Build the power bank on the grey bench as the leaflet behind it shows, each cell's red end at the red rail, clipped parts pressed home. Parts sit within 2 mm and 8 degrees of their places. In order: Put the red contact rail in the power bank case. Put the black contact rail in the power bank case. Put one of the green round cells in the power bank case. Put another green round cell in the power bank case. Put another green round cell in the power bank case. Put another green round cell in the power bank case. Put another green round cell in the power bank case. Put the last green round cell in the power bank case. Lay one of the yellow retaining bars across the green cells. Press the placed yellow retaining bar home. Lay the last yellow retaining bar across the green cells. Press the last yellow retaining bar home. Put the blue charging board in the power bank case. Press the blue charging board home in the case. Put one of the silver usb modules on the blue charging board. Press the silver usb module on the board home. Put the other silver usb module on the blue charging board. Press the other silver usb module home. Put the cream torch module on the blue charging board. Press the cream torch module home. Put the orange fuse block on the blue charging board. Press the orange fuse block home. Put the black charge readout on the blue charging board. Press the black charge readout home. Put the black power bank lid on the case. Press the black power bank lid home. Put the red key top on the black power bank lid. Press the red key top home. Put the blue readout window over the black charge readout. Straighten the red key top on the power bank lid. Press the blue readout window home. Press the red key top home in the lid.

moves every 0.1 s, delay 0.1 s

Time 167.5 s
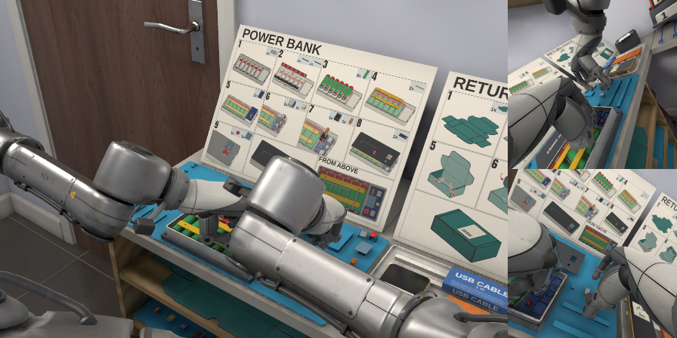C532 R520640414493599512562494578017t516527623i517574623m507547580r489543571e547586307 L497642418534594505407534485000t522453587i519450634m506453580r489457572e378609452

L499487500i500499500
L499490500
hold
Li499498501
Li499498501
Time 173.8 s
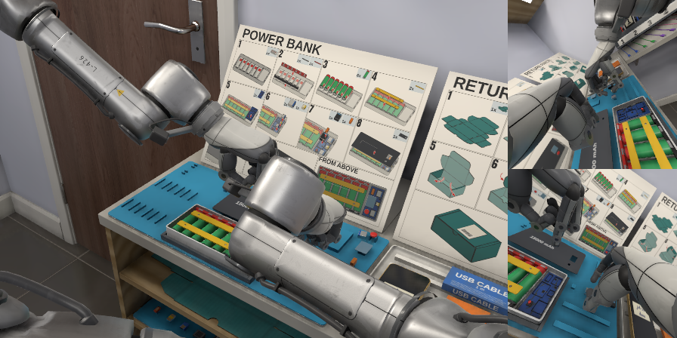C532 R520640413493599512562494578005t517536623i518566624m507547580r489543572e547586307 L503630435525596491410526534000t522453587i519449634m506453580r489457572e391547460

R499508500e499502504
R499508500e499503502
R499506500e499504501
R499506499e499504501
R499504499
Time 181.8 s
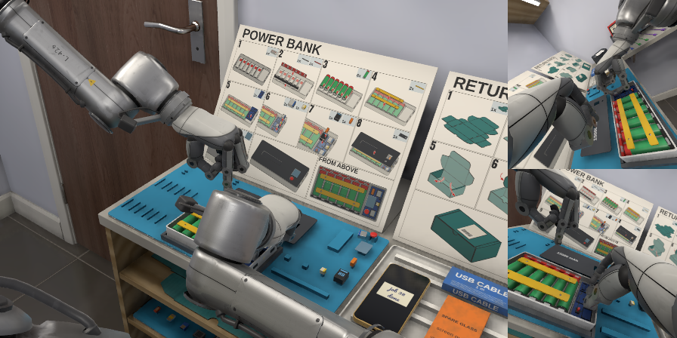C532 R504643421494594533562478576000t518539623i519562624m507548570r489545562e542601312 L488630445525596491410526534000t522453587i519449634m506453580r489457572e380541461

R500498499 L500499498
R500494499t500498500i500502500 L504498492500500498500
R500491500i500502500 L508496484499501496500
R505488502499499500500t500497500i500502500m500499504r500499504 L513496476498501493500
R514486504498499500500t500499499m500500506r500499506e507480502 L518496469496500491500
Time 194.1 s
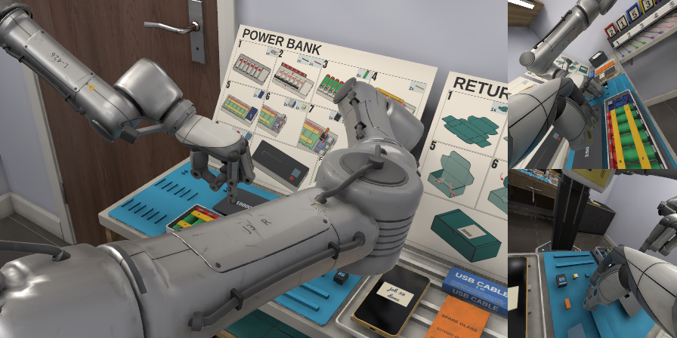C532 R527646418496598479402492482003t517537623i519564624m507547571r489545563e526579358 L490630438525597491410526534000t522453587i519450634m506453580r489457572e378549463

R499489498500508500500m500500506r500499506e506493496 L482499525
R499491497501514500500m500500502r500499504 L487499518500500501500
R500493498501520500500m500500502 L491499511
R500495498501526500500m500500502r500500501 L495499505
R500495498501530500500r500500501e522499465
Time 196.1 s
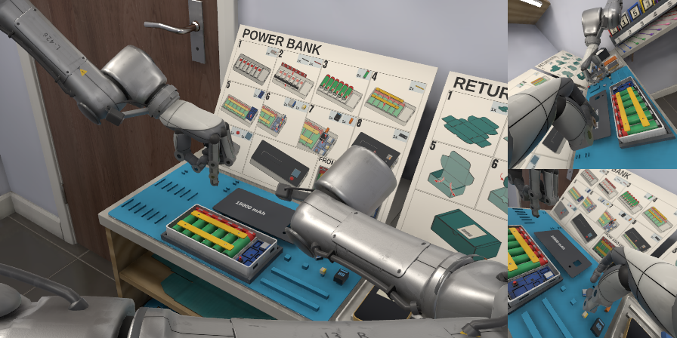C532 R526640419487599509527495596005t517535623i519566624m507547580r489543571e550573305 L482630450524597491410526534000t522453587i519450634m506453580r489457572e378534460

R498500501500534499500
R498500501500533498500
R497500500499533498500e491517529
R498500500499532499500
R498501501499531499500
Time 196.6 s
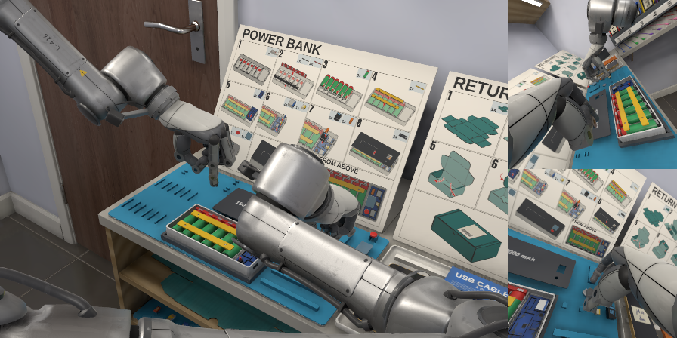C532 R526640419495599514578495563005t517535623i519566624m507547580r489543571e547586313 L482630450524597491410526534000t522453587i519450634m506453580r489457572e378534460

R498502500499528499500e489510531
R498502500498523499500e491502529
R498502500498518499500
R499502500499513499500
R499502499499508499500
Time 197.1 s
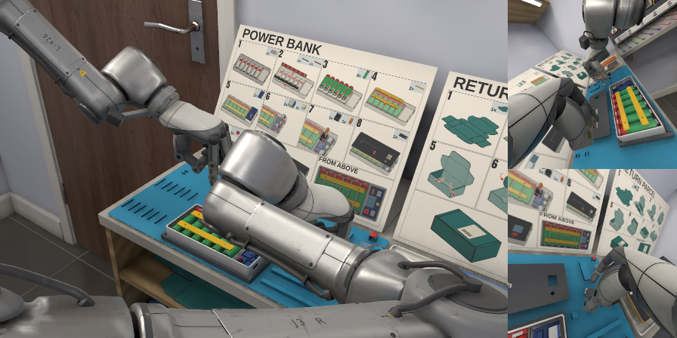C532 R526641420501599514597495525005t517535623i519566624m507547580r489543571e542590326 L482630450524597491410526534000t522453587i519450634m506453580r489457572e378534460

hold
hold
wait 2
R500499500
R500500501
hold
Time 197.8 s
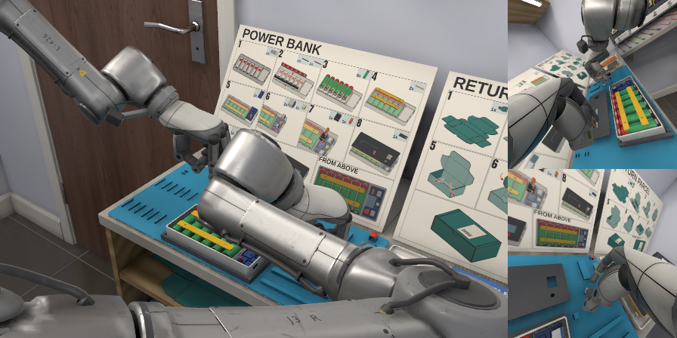C532 R526642420503599513598495520005t517535623i519566624m507547580r489543571e540592329 L482630450524597491410526534000t522453587i519450634m506453580r489457572e378534460

hold
hold
R500503498501498500500
R499507498501496500500
R499508499
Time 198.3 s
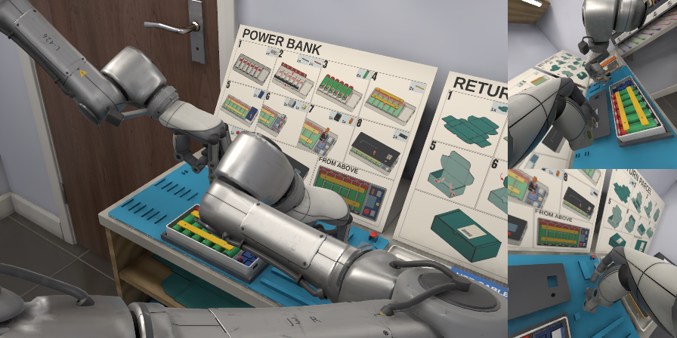C532 R526643420502599513597495522005t517535623i519566624m507547580r489543571e540592328 L482630450524597491410526534000t522453587i519450634m506453580r489457572e378534460

R500507499500499500500
R500505499e499501501
R499503499e500499501
R499502499
hold
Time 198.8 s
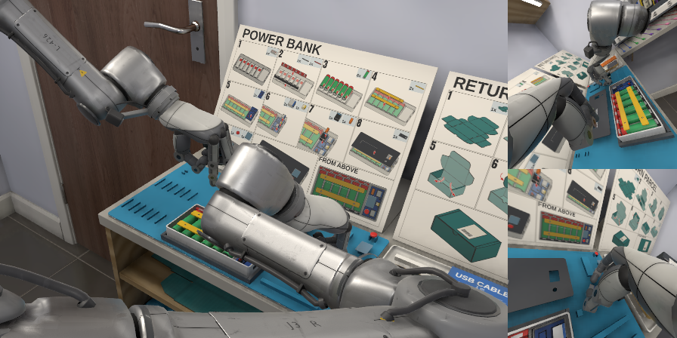C532 R526647420502599513597495524005t517535623i519566624m507547580r489543571e540593327 L482630450524597491410526534000t522453587i519450634m506453580r489457572e378534460

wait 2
Rt501504500i500496500
Rt501506500i500494500
hold
Rt501506500i501494500
Rt500503499i500496498
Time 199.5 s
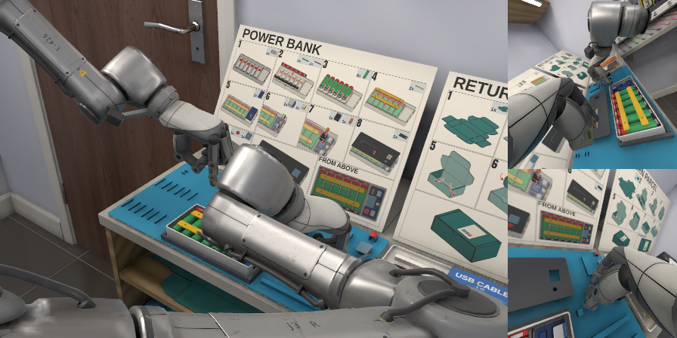C532 R526647420502599513597495524000t518539623i519562625m507547580r489543571e540593327 L482630450524597491410526534000t522453587i519450634m506453580r489457572e378534460

Rt501506497i501494496m500500497r500500497
Rt501506497
Rm500500496r500500497
Rt501506498m500500497r500500497
hold
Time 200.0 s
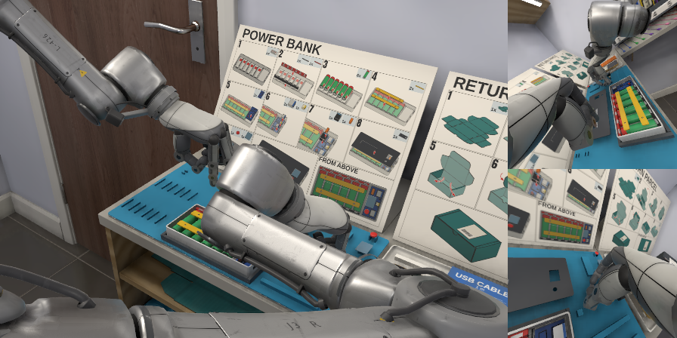C532 R526647420502599513597495524000t518539623i519562624m507547577r489543569e540593327 L482630450524597491410526534000t522453587i519450634m506453580r489457572e378534460

Rm500500497r500500497
R500499500
R500498500m500500497r500501497
R500497499
R499495499m500501497r500501498
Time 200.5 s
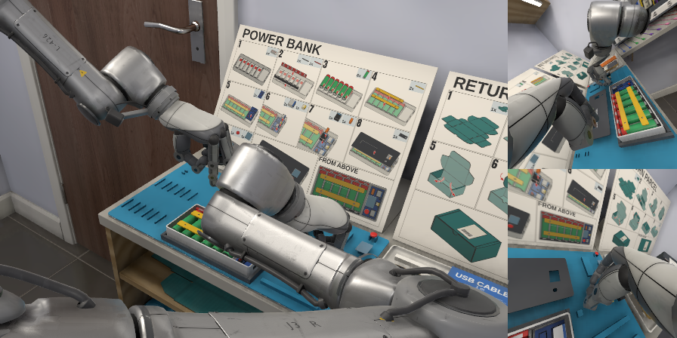C532 R526647420502599513597495524000t518539623i519562624m507547572r489544564e540593327 L482630450524597491410526534000t522453587i519450634m506453580r489457572e378534460

R498490499500499500500
R497484498500498501500r500501499
R490480496499493503500
R480479494499487506500
R470481491498480508500e508484489
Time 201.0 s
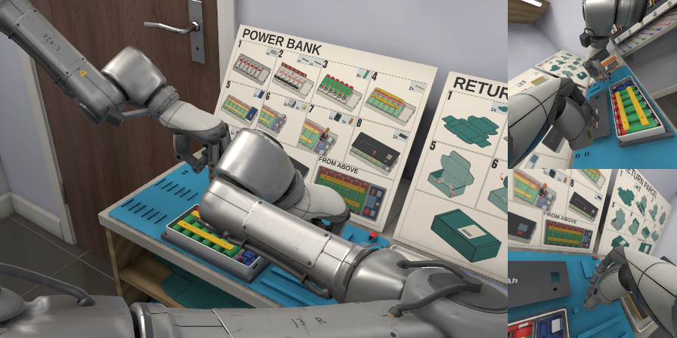C532 R524641419500599513596497529000t518539623i519562624m507548570r489545562e542590326 L482630450524597491410526534000t522453587i519450634m506453580r489457572e378534460

R464485489496475510500
R462490489495474511500
R463496490494475510500
R468503492495478508500
R474510494496483507500
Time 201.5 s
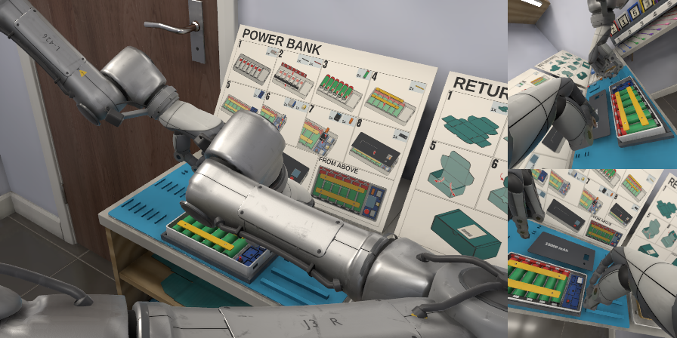C532 R504635413479598499572516568000t518539623i519562624m507548570r489545562e545584321 L482630450524597491410526534000t522453587i519450634m506453580r489457572e378534460

R483514496497489505500
R492514497498495502500
R497510498499498501500
hold
hold
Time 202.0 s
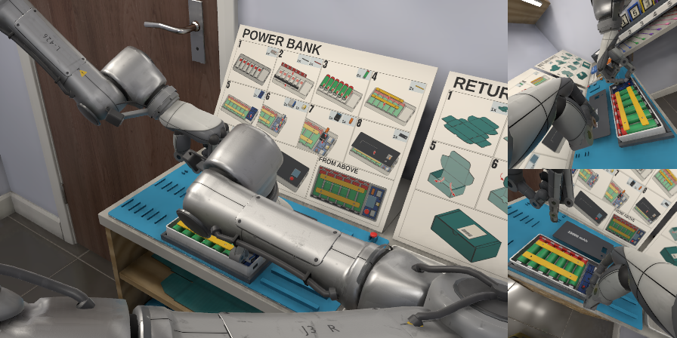C532 R497641412474596492560523576000t518539623i519562624m507548570r489545562e544587321 L482630450524597491410526534000t522453587i519450634m506453580r489457572e378534460

hold
R499500500498502501500
R500501500497504502500
R500502500497503501500
R500503500
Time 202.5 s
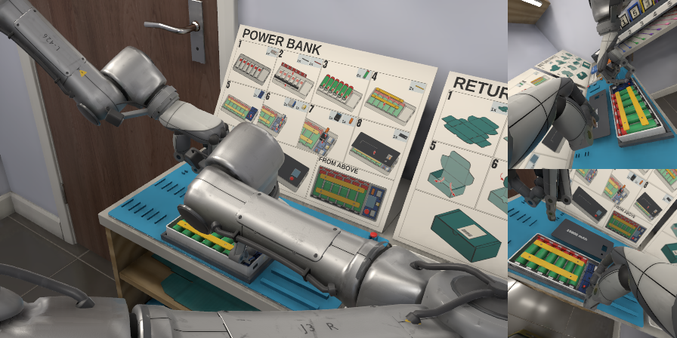C532 R497641412472595490562526574000t518539623i519562624m507548570r489545562e544587322 L482630450524597491410526534000t522453587i519450634m506453580r489457572e378534460

R499502499
R499501499
R499500499
hold
hold
Rt500503499i500497499
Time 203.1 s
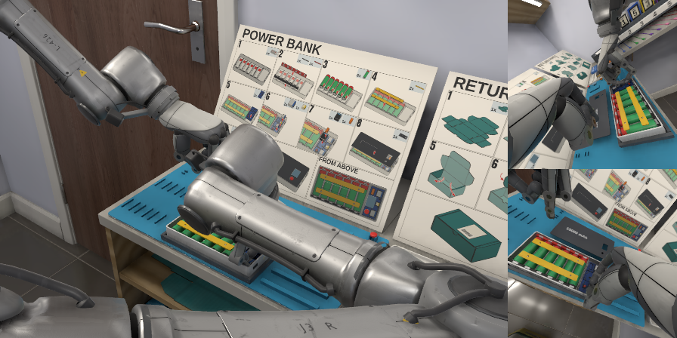C532 R497643412472595489563527573000t518539623i519562624m507548570r489545562e544587322 L482630450524597491410526534000t522453587i519450634m506453580r489457572e378534460

Rt500501500i500499500
Rt500499500i500501500
hold
Rt500497500i500503500m500500502r500499502
Rm500499506r500499505
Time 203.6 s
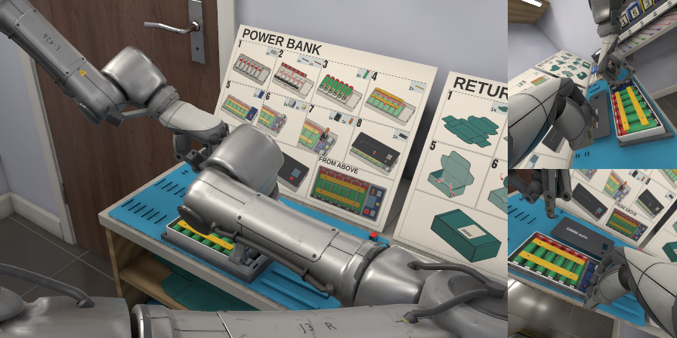C532 R497643412472595489563527573001t518538623i519563624m507548570r489545562e544587322 L482630450524597491410526534000t522453587i519450634m506453580r489457572e378534460

Rt500499499m500500507r500499506
Rm500499506r500499505
Rm500500502 L501499495500500499500
R500498499m500500502r500500502 L504498487499500498500
R499496499m500500502r500500502 L507498477498500496500
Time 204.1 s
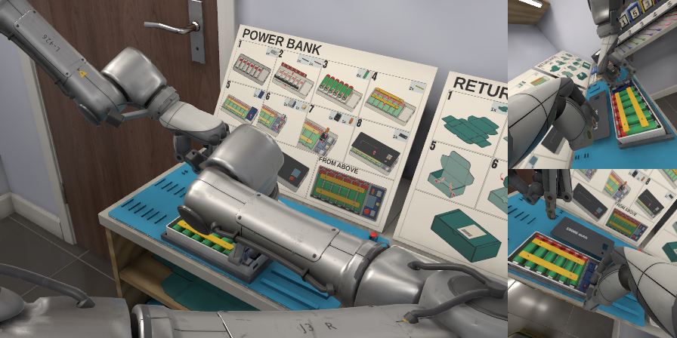C532 R497643412472595489563527573003t517537622i519565624m507547577r489544569e544587322 L482630449524597491410526534000t522453587i519450634m506453580r489457572e378535460

R499493499 L510497467498500494500
R502489499501500499500m499500502e502492500 L513497460497500492500
R508486498502500498500r500500501e504490495 L515497456497500491500
R518486496504500496500e506490487 L516499453497500490500
R531489494507499493500e508492476 L517502453497500490500
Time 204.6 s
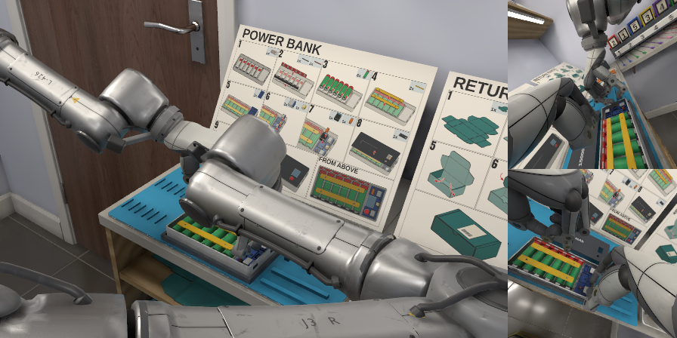C532 R500638411474596491563523574003t517537622i519565624m506547580r489544571e545584321 L490628429536592486414538533000t522453587i519450634m506453580r489457572e369564465

R540493492510498491500 L515507459497499491500
R544498491511498491500 L512513467497499493500
R541503492510498491500 L507516478498500495500
R535506493509498492500 L503516489
R524509495507499494500 L500511496
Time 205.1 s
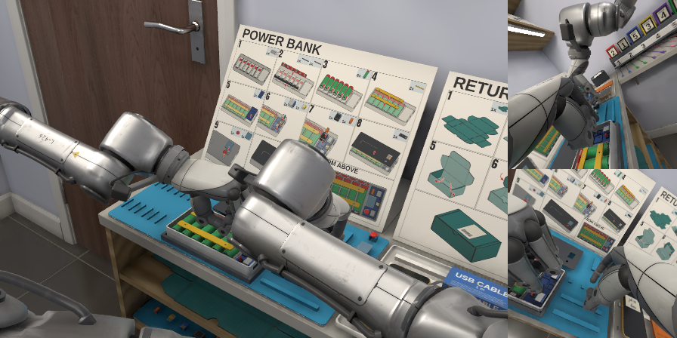C532 R520636409488599506563503578003t517537622i519565624m506547580r489544571e548583305 L497633413546587483418549531000t522453587i519450634m506453580r489457572e370596458

R513510497504500496500
R504508498 L499500499
R500504499
hold
hold
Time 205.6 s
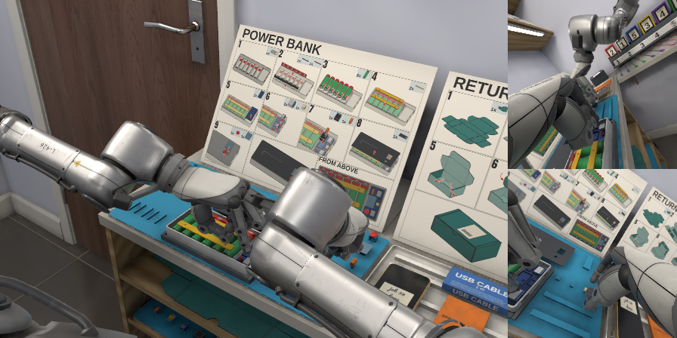C532 R528640408494599513562494578003t517537622i519565624m506547580r489544571e548586298 L497636412546587483419550531000t522453587i519450634m506453580r489457572e371600457

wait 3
L499499500
R499498501
L499499500
R499499500
L499499500
R499500499t500501500i500498499
R499503499t500502500i500497499 L499503500
R499507499501501500500t500505499i500494498m500500497r500500497 L499507500
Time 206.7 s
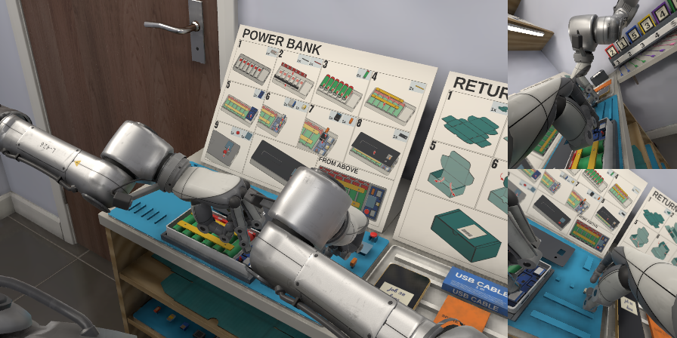C532 R528640408494599513562494578003t517537622i519565624m506547580r489544571e548586298 L497636412546587483419550531000t522453587i519450634m506453580r489457572e371599457

R499508500t500501500i500499500m500500501r500499500e499504502 L499507499
R499508500m500500501r500500501 L499506499
R499505499 L499504500
R499504499 L499503500
hold
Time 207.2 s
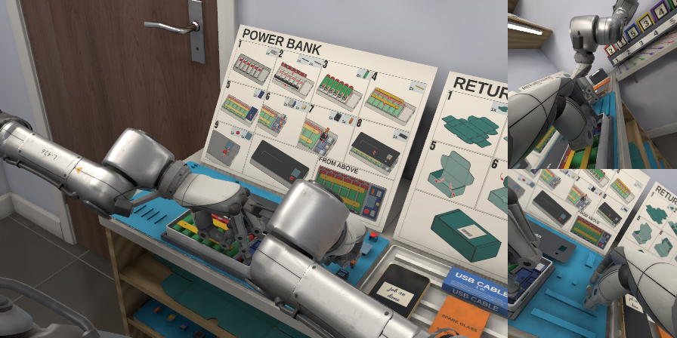C532 R527645408494599513563493578000t518539622i519563624m506546580r489543572e548588298 L497640412546587483419550531000t522453587i519450634m506453580r489457572e370602456

R499500499
hold
hold
hold
R500499500t500503500i500496500 L499501499
Rt500504500i500495500 L499502499
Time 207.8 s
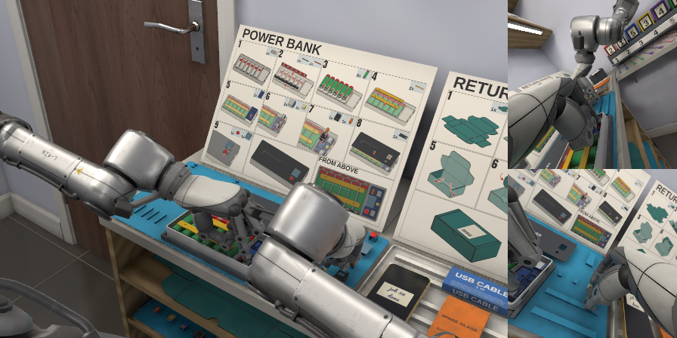C532 R527645408494599513563493578000t518539622i519563624m506546580r489544572e547589298 L497640412546587483419550531000t522453587i519450634m506453580r489457572e370602456

Rt501504500 L498504500
Rt501504500i501494499 L498505500i500498501
R499500500t500501500i500499499 L498507500
R499500500499500500500t500503499i501496498m500501499r500500498 L498509500500500500500
Rt501505498i501495497m500500497r500500497 L499510500
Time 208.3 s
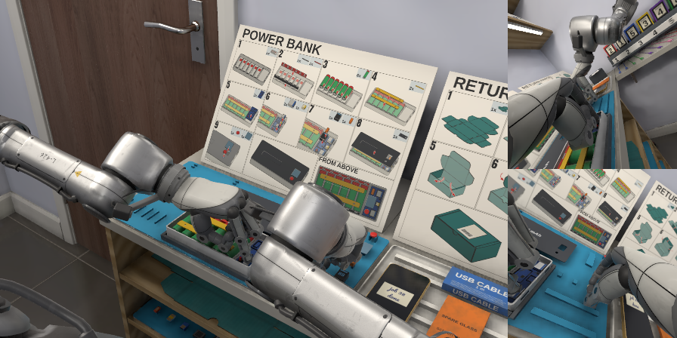C532 R528645408494599514563493578000t518542623i519559624m506546580r489544572e547589298 L496641412547587483419550531000t522453587i519447635m506453580r489457572e370603456

Rm500500496r500500497
Rr500500497 L500506499
Rm500500497r500500497 L501502499i500503499
Rm500500497r500500497 L502498499
L502493499i500503499
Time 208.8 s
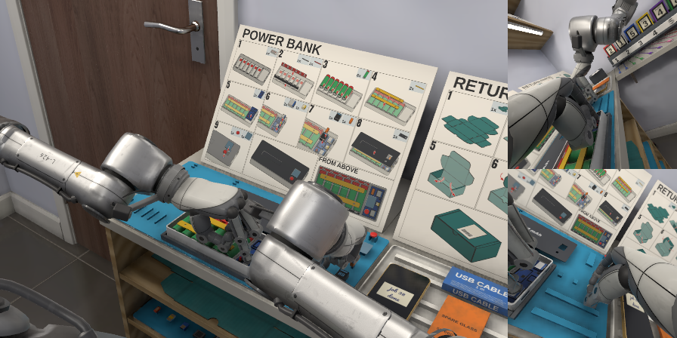C532 R527645408494599513563494578000t518542623i520559624m507547575r489544567e548589299 L496641412547586482419550531000t522453587i518447635m506453580r489457572e369603456

Rm500500497r500501497 L501489499i500502499
L499488499i500501500
Rt501506498m500501497r500501497 L499492499i500499500
hold
hold
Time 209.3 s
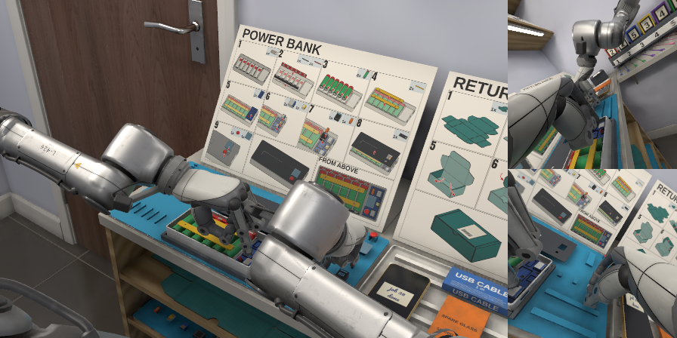C532 R528645408494599513563494578000t518542623i520559624m507547571r489545563e548589299 L497637412547587483419550531000t522453587i519449634m506453580r489457572e370600457

hold
L496497506500500502500
R499498500 L492495513501500504500
R499496500 L488492520502500506500
R499493500 L485491525503500508500
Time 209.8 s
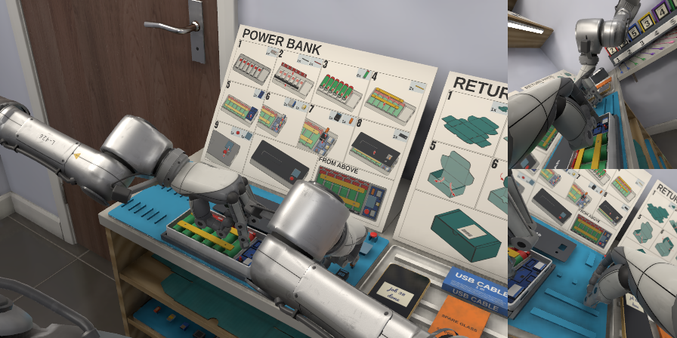C532 R528645408494599513563494578000t518542623i520559624m507548570r489545562e548588299 L495636416543589483417546531000t522453587i519448634m506453580r489457572e370595459

R496487500 L482489530504500509500
R491481502499500500500 L481488532504500510500
R479479506497500501500 L483489530503500509500
R467481510495500501500 L487491525503500508500
R458487513494499501500e496496540 L490493518502500506500
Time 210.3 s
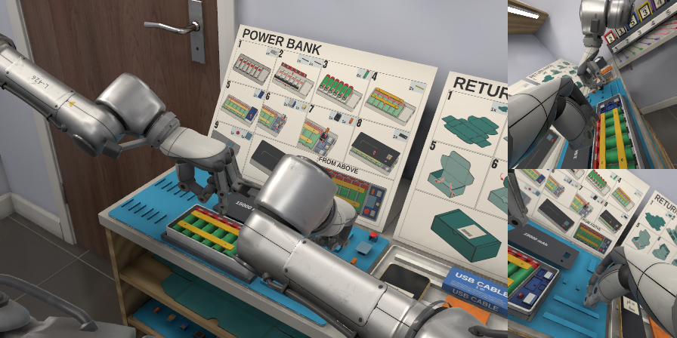C532 R522637410493599510563496578000t518542623i520559624m507548570r489545562e548585302 L486631432529595489411531533000t522453587i519448634m506453580r489457572e368566465

R455494513494499502500e493499543 L493495511502500504500
R462504511495499501500 L496497505
R472512508496499501500
R485514504
R494513500499500500500 L499499497500500501500
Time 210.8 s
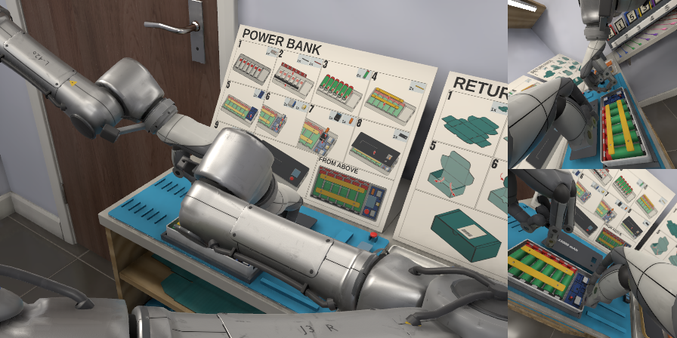C532 R503638415491600501562505579000t518542623i520559624m507548570r489545562e544587321 L483630437525596491410527534000t522453587i519448634m506453580r489457572e369552464

R498507499
hold
L500500499
hold
hold
